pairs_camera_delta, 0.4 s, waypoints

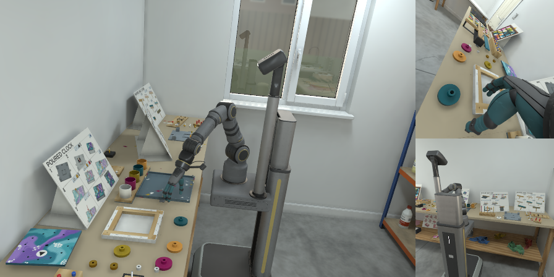R -138 238 1393, -9 93 35, -60 23 -77, 66, tips 13 0 105, 18 79 106, 3 78 105. Base. Camera 1625, 9 -94 -34

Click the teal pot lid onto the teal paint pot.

position x=+37 y=+55 z=-30 rotation rx=+0.6 ry=-5.8 rz=-2.3 grip=+1 thumb thumb_x=+0 thumb_y=+0 thumb_z=+0 index index_x=+0 index_y=+0 index_z=+0 middle middle_x=+0 middle_y=+0 middle_z=+0 | base forward=+0 left=+0 turn_left=+0.0
